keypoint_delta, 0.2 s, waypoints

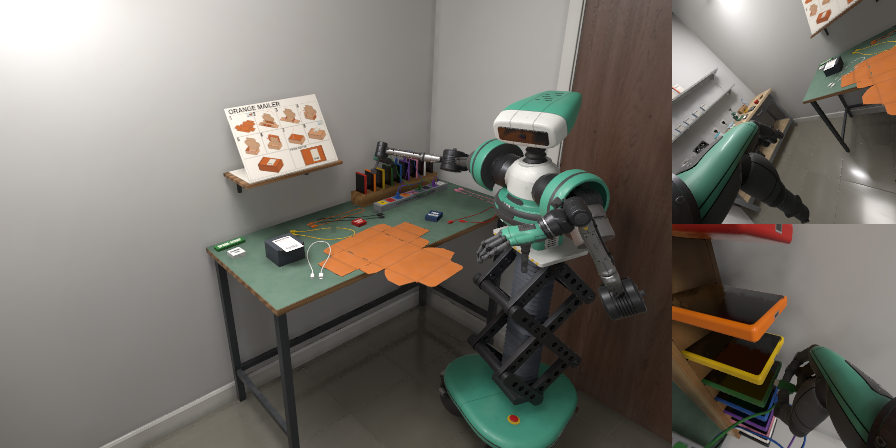R 238 740 2321, 66 54 53, -64 2 77, 1, tips 17 36 106, 19 58 108, 6 45 63, -10 43 56, -22 42 51. L 412 635 1101, -26 96 6, 94 27 -20, 96, tips 15 12 123, 21 -106 124, 4 -106 125, -13 -107 122, -28 -104 102. Base. Camera 1763, -2 42 91, 100 4 0

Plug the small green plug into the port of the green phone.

R501498502497501504503501497t502511495i502489494m500500500r500499500l500500500 L500500500 B500500500
